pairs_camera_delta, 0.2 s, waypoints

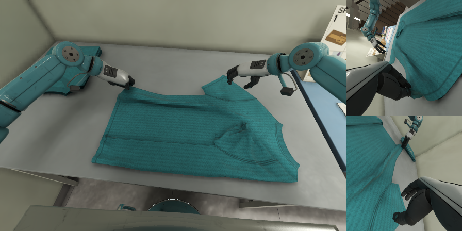R 262 -127 577, 5 29 96, -90 -39 17, 47, tips 15 16 124, 21 78 125, 4 78 126. L -193 -120 600, 5 15 99, -99 -10 7, 0, tips 12 -37 125, 21 -49 125, 3 -49 126. Base. Head 3 56. Camera 494, 0 -56 -83

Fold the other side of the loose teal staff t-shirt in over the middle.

R: position x=-1 y=-14 z=+17 rotation rx=-1.4 ry=+0.8 rz=+1.6 grip=-1 thumb thumb_x=+0 thumb_y=+0 thumb_z=+0 index index_x=+0 index_y=+0 index_z=+0 middle middle_x=+0 middle_y=+0 middle_z=-1 | L: position x=+2 y=-5 z=+5 rotation rx=-2.1 ry=+0.0 rz=+0.0 thumb thumb_x=+7 thumb_y=-40 thumb_z=-21 index index_x=-3 index_y=+25 index_z=-13 middle middle_x=+2 middle_y=+13 middle_z=-7 | base forward=+0 left=+0 turn_left=+0.0 | head pan=+0.2 tilt=-0.1
